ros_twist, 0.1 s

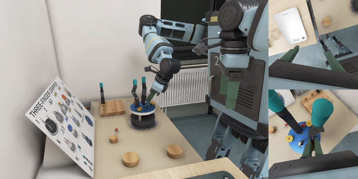R 359 -220 131, 32 -41 -85, -56 -81 18, 10. L 290 194 284, 0 0 -100, -57 -82 0, 94. Base. Camera 663 553 473, -26 -91 -33, -96 29 -4

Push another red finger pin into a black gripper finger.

right_twist: {linear: {x: 0.004, y: 0.000, z: 0.000}, angular: {x: 0.00, y: 0.00, z: 0.00}}
right_gripper: {position: 0.000}
left_twist: {linear: {x: 0.000, y: 0.000, z: 0.000}, angular: {x: 0.00, y: 0.00, z: 0.00}}
left_gripper: {position: 0.094}
cmd_vel: {linear: {x: 0.000, y: 0.000}, angular: {z: 0.00}}
